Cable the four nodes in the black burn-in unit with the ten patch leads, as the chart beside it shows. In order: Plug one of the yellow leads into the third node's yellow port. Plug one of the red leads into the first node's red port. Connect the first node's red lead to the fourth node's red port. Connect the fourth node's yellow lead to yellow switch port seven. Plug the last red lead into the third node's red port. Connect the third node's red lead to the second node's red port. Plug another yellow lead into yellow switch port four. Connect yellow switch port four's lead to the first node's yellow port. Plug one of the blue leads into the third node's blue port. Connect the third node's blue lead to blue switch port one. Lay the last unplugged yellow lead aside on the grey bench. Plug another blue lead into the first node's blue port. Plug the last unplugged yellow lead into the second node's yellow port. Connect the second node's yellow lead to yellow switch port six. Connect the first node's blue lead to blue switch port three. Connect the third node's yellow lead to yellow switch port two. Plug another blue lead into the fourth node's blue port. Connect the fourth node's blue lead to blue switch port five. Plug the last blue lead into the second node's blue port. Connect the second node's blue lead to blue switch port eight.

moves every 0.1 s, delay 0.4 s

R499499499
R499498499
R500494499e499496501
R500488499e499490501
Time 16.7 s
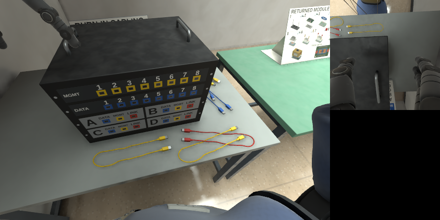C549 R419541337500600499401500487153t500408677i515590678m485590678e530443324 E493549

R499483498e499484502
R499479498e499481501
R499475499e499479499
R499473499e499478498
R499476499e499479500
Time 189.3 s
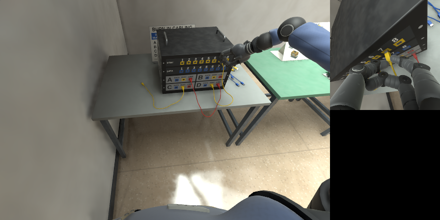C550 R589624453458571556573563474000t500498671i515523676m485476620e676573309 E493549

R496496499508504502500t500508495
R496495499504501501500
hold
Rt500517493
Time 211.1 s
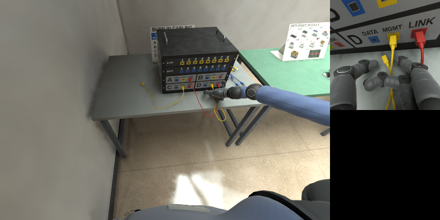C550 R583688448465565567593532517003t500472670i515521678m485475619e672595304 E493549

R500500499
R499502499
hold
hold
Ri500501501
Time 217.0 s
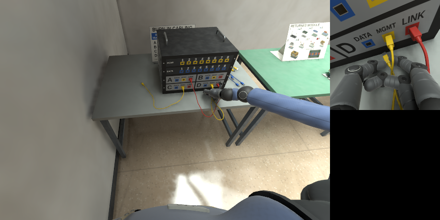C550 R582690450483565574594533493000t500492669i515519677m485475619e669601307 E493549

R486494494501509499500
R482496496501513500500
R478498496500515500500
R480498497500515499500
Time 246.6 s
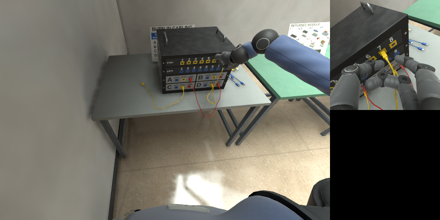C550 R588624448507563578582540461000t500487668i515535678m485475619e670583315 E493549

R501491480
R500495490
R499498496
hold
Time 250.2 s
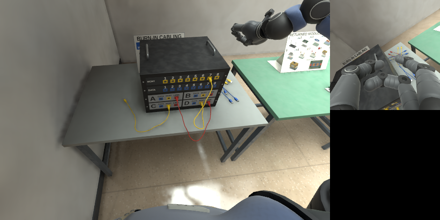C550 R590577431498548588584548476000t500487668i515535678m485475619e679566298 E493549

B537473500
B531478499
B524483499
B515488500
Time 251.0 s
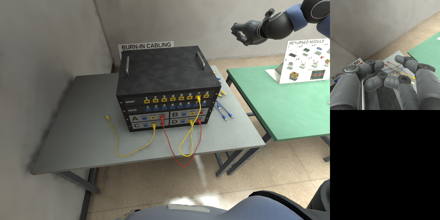C550 R590577430498548588584548476000t500487668i515535678m485475619e679566300 E493549

hold
hold
hold
hold
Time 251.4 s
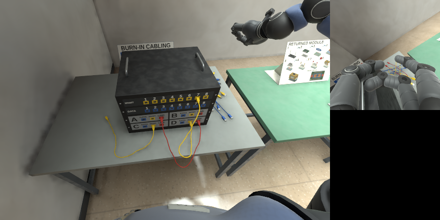C549 R590576431498547588584548476000t500487668i515535678m485475619e681566302 E493549

hold
hold
hold
R498499509500499501500
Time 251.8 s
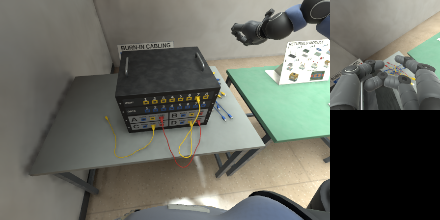C550 R590577431498548588584548476000t500487668i515535678m485475619e680566301 E493549

R496499520499498503500
R494500535498497505500
R492500546498496507500
R490500555498495507500
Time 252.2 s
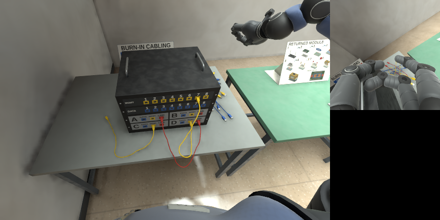C550 R590577431498548588584548476000t500487668i515535678m485475619e680566302 E493549

R489499559499494507500
R486498562500494506500
R485498560502494504500
R483498560503493503500
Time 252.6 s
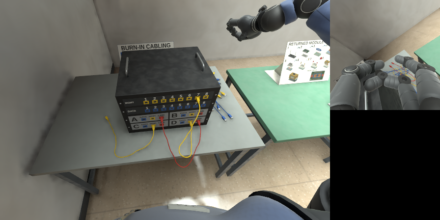C550 R587578448490550586581554478000t500487668i515535678m485475619e676570308 E493549

R483498561504493502500
R482498560505493500500
R480499559505493499500
R479503558506493497500
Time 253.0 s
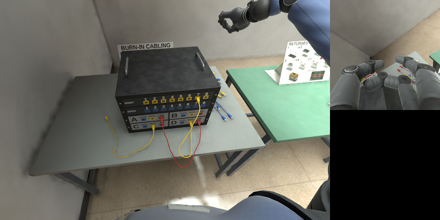C550 R581578475478550584578560485000t500487668i515535678m485475619e666576323 E493549

R480512555506492496500
R487530537504492495500
R493549520501493494500
R498560506499494494500
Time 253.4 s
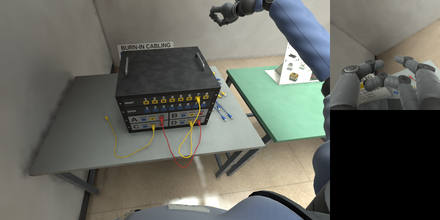C550 R574578501468546583579561497000t500487668i515535678m485475619e651579338 E493549

R499562500498494494500
R499563499498494494500
R499563499498494494500
R498563499498494494500e494504503
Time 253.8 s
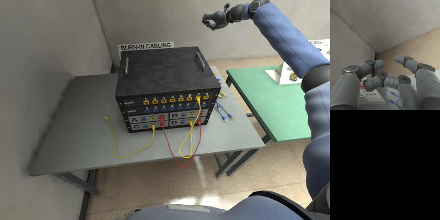C550 R569594516462546580583554508000t500487668i515535678m485475619e641581347 E493549

R498561499498494494500e495489508
R500560499498495494500e494482510
R500562499498496494500e489482513
R499562499498497494500e483486516
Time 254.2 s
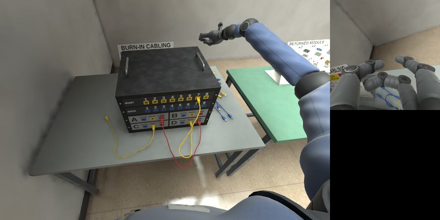C550 R569622516459552575587547515000t500487668i515535678m485475619e638588347 E493549

R499560499497498494500e477490518
R500556499497499494500e474500517
R500551499498499494500e473507516
R500539498498499496500e476507513
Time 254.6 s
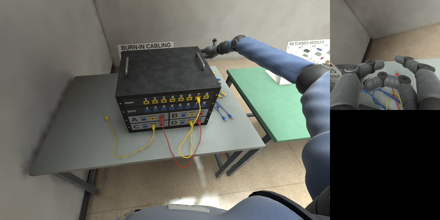C550 R569650516458558570589540520000t500487668i515535678m485475619e637582350 E493549

R499526498499500497500
R499511499
hold
hold
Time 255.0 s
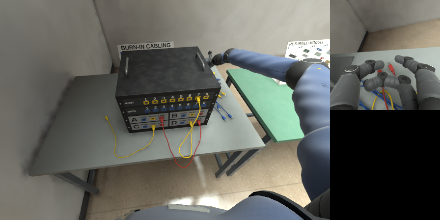C550 R569674516461564567592534521000t500487668i515535678m485475619e629580356 E493549

hold
Rt500491501i500490500
Rt500486501i500488500
Rt500487501i500488500
Ri500493500
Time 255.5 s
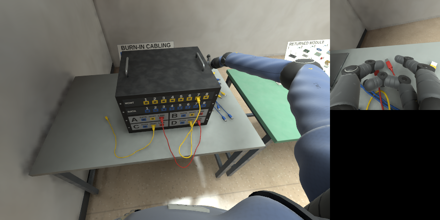C550 R569680516462564567592533521000t500487668i515535678m485475619e625581358 E493549

Rt500497500
hold
Ri500499500
hold
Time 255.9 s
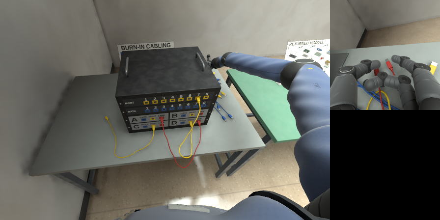C550 R569680516462565566592533521002t500475669i515524678m485475619e625581358 E493549

hold
R500505499500499500500
R501512499e487506506
R501516499e485506507
R501514499
R500511498
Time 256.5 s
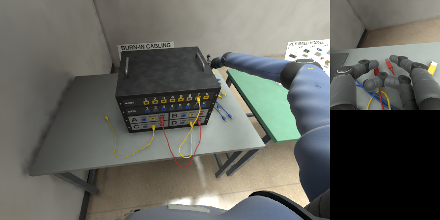C550 R569680516462565566592533521003t500472670i515521678m485475619e625581358 E493549

R500509498500500499500
hold
R499500499500500500500
hold
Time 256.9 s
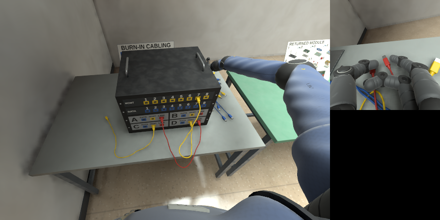C550 R570687516462565566592533521003t500472669i515521678m485475619e622583359 E493549

hold
hold
hold
hold
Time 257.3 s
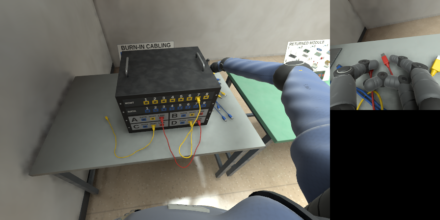C550 R570689516462565566592533521003t500472669i515521678m485475619e621584360 E493549

R500497499
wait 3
R499500499
R499501499
hold
R499499498
Ri500501501
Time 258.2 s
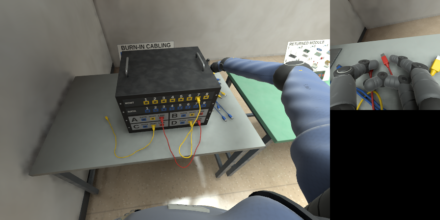C550 R570689516462565566592533521003t500472669i515521678m485475619e621584360 E493549

Ri500502501
hold
Ri500503501
R499500499i500504501
Ri500505501
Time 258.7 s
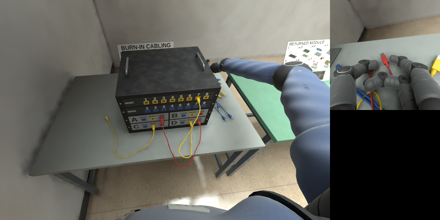C550 R570690516462565566592532521003t500472669i515520678m485475619e621585360 E493549

hold
Ri500506502
Ri500507502
Rt500513499i500504502
Rt500518498i500500501
Rt500518498i500482493
Rt500518496
Rt500518494i500485493
Rt500522489
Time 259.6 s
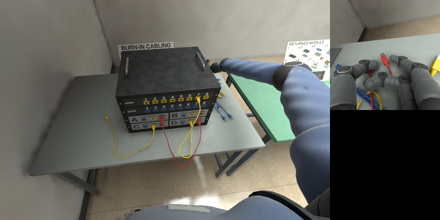C550 R570690516462565566592532522000t500475669i515520678m485475619e620585360 E493549

Rt500522489
Rt500522488
Rt500521488i500481493
Rt500521488
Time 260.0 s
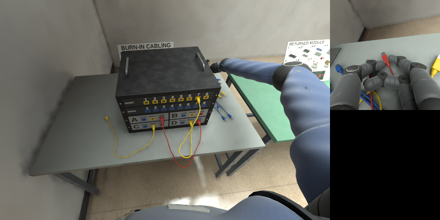C550 R570690516462565566592533522000t500490669i515517677m485475619e620585360 E493549

Rt500521488
hold
hold
R501491499
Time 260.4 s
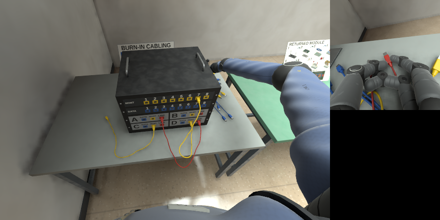C550 R570690516462565566592533522000t500496669i515522677m485475619e620585360 E493549

R501481498
R501468497
R500463494500501500500
R501460493500502500500
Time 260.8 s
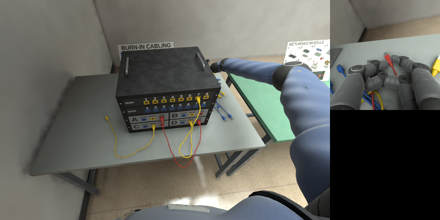C550 R570689516462565566592533522000t500498670i515524678m485475619e620585360 E493549

R502462491500502500500
R503464490500502500500
R503465489500503500500
R504465488499504500500
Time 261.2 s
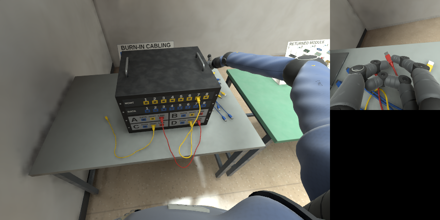C550 R571677515463565566592532520000t500499669i515525678m485476619e626578358 E493549

R503464488499503500500
R504464487500503500500
R504464487500503500500
R504465487500504500500
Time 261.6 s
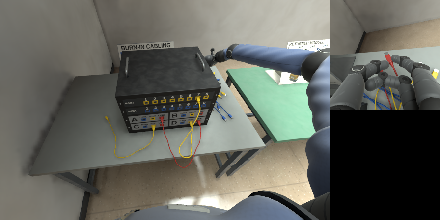C550 R572662511466565568593532516000t500499669i515525678m485476619e635569354 E493549

R503464488500504500500
R502465488500503499500
R502463488500503499500
R501465487499503500500
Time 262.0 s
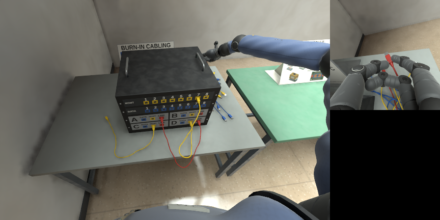C550 R574648506469565570594533511000t500499669i515525678m485476619e643562349 E493549

R501464487499503500500
R501464487500503500500e506483495
R500464488500503499500e505483494
R501464487500503499500
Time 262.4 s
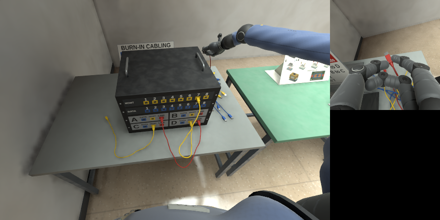C550 R576633501474564572595532506000t500499669i515525678m485476619e649555344 E493549

R500463487500503500500
R500464487500503500500
R499464488500503499500
R500464488500503499500
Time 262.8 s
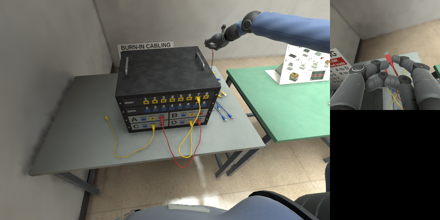C550 R577619496477565573595532502000t500500669i515525679m485476620e652548341 E493549

R500464487500503499500
R500465487500503499500
R499465488500503500500
R499468489499503500500
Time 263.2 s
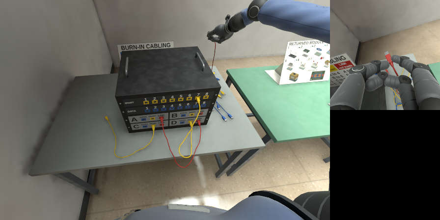C550 R577604491481564574595531497000t500500669i515525679m485476620e655542337 E493549

R499475491499502499500e499489499
R499484494e498492501
R499493497500501499500e498498502
Re499502501
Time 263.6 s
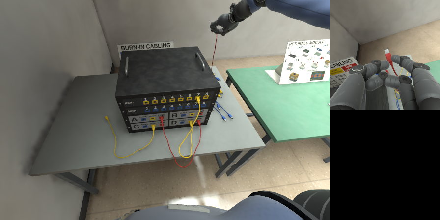C550 R578590486484564575595531493000t500500669i515525679m485476620e657537334 E493549

R498499499500500500500
hold
hold
hold
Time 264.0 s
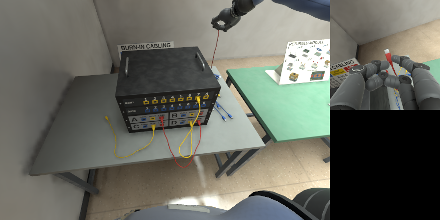C550 R578585485486564575595530491000t500500669i515525679m485476620e657534334 E493549

hold
hold
hold
R499489498
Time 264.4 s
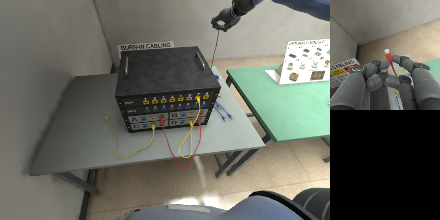C550 R578585485486565575595530491000t500500669i515525679m485476620e657533334 E493549

R499479497501501500500
R499469496
R499465495501502501500
R498463495502502501500
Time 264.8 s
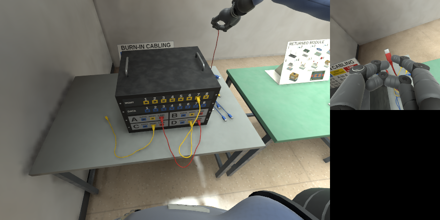C550 R578585485486565575595530491000t500500669i515525679m485476620e657533334 E493549

R498465495
R499464496501501500500e498488499
R500464495502502500500e499486497
R501464494502502500500
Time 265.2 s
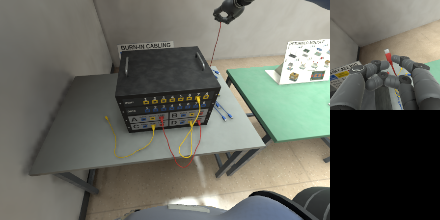C550 R578573484487563576594532490000t500500669i515525679m485476620e657530333 E493549

R501465492501502500500
R501465492502502500500
R502465492502502500500
R504465492502502501500
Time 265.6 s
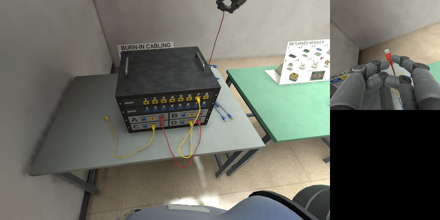C550 R579559482488561578594532489000t500500669i515525679m485476620e657525332 E493549

R504466491
R504466490502501500500
R504465489503502500500e503490493
R504466488
